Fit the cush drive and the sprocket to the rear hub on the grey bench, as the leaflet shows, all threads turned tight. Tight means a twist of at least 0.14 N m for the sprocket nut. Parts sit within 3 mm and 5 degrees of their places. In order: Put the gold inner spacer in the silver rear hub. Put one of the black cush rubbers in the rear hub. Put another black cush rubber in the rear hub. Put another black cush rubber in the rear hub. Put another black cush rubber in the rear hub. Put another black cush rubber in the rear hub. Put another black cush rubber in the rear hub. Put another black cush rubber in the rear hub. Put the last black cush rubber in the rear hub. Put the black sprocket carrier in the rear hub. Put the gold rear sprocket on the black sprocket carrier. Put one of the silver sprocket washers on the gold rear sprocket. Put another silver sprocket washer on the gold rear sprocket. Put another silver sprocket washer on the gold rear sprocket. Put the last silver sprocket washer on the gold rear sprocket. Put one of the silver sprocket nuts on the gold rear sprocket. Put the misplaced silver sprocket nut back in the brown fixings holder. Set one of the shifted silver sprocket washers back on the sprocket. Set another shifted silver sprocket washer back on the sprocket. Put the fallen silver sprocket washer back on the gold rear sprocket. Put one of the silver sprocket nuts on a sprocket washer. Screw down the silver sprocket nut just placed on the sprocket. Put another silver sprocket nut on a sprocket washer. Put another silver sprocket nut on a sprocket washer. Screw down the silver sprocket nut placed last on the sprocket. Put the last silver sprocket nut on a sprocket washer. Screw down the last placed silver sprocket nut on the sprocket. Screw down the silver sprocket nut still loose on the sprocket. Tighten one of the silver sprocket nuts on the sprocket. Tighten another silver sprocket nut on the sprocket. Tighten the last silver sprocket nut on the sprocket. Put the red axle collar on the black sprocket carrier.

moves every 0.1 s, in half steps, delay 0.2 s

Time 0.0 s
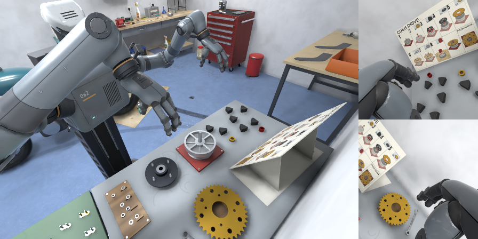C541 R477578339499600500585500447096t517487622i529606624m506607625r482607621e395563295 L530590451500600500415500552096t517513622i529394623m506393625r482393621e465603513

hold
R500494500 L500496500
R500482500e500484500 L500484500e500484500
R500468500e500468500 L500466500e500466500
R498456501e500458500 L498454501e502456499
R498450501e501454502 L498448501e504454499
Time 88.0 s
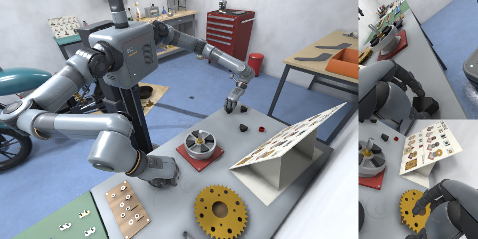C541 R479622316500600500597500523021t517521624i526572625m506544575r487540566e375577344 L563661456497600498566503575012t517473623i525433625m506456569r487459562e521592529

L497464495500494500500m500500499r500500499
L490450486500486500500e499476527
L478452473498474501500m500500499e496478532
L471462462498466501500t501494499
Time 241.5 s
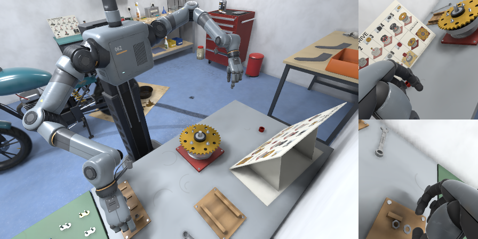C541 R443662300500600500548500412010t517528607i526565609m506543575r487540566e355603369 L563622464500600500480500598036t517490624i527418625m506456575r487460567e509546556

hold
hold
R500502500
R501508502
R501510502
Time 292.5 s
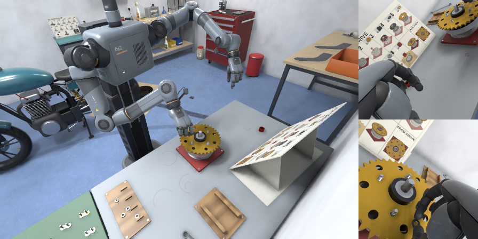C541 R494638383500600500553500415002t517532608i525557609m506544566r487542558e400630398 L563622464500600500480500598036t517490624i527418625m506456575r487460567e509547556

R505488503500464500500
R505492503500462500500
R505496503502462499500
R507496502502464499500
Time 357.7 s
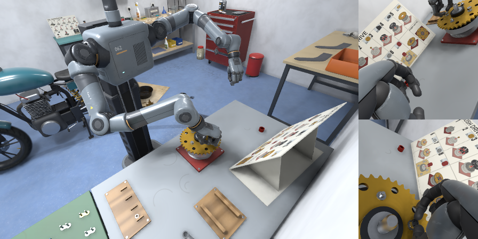C541 R520642369498600498600502506001t517533608i525556609m506545565r487542558e411615376 L563622464500600500480500598008t517471608i525437609m506456575r487460567e509550556

Rt500501500i500499500
Rt500499500i500501500
Rt500498500i500502500
Rt500497500i500503500
Rt500496500i500503500
Ri501506500m500499503r500499503
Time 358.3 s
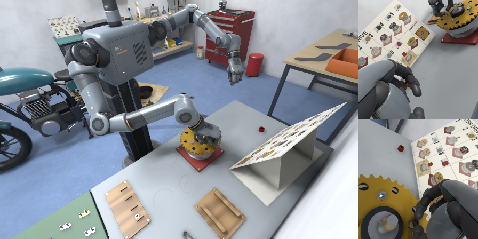C541 R520642369498600498600502506003t517532608i525557609m506545565r487542558e411615376 L563623464500600500480500598008t517471608i525437609m506456575r487460567e509550556

Rt500499500i500504500m500500506r500499505
Rt500501500m500499507r500499505
Rm500500506r500499505
Rm500500504r500500504
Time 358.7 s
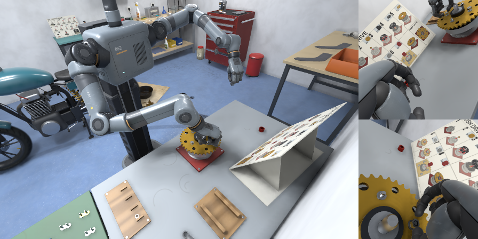C541 R520642369498600498600502506008t517529608i525562609m506544569r487541561e411615376 L563622464500600500480500598008t517471608i525437609m506456575r487460567e509550556

Rm500500503r500500503
Rr500500502
hold
hold
R500500500500498500500t500498500i500502500
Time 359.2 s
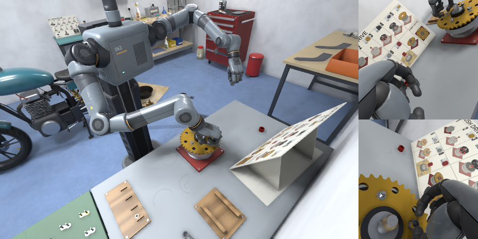C541 R520642369498600498600502506007t517530608i525562609m506544575r487540566e411615376 L563622464500600500480500598008t517471608i525437609m506456575r487460567e509550556

R500500500500490500500
R500500500500482500500
R500500500502476499500
R498500501502470499500
R498500501501466498500
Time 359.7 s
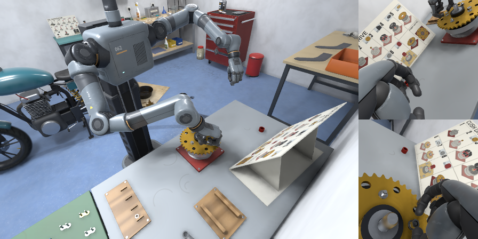C541 R520642369498600498599502513009t517528608i525564609m506544575r487540567e411614375 L563622464500600500480500598008t517471608i525437609m506456575r487460567e509550556

R498502501501466498500
R499502502502466499500
R501502502502468499500
R500502500502474499500
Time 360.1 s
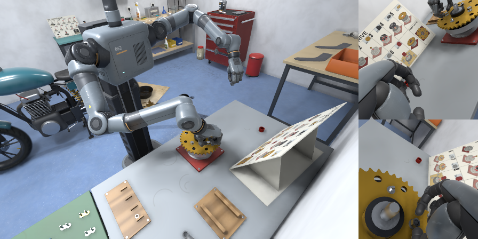C541 R520643369500600499592501540009t517528608i526564609m506544575r487540567e413610372 L563622464500600500480500598008t517471608i525437609m506456575r487460567e509550556

R498504501500482500500
R498506501500490500500
R498510501
R500510500
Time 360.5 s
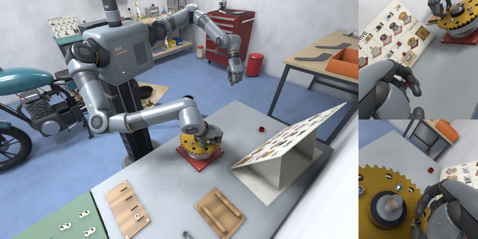C541 R520643369500600500584500555009t517528608i526564609m506544575r487540567e415608371 L563623464500600500480500598008t517471608i525437609m506456575r487460567e509550556

R500510500
Ri500501500
R500500500i500501500
hold
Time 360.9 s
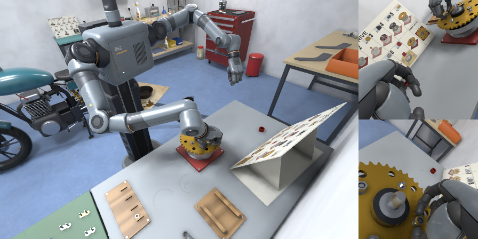C541 R520645369500600500583500556009t517528608i525564609m506544575r487540567e415608371 L563622464500600500480500598008t517471608i525437609m506456575r487460567e509550556

R500500500
hold
hold
Rt501500500
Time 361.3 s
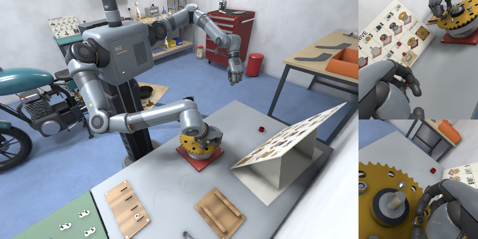C541 R520645369500600500583500556010t517528608i526565609m506544575r487540567e415608371 L563623464500600500480500598008t517471608i525437609m506456575r487460567e509550556

R500498500
R500496500
R490496501
R473496501
R481500491t499500500
R512500474
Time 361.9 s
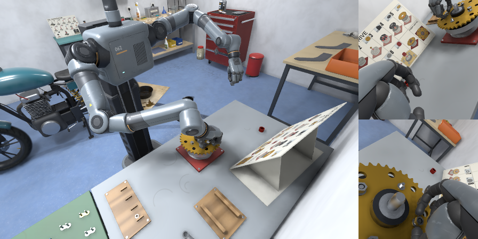C541 R519644370500600500583500556010t518528608i526565609m506544575r487540567e414608371 L563623464500600500480500598008t517471608i525437609m506456575r487460567e509550556

R536500478
R542500503i500497499
R521500532
R485498543500500500500
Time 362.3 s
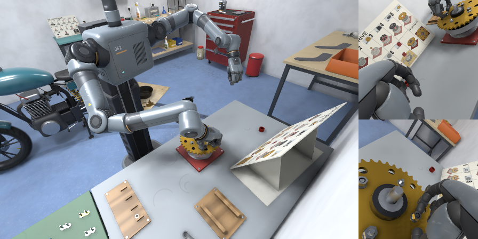C541 R520644366500600500583500556011t517528608i526566609m506544575r487540567e416607370 L563622464500600500480500598008t517471608i525437609m506456575r487460567e509550556

R461498525
R456500499t504502499
R478500471
R516500459t501501500
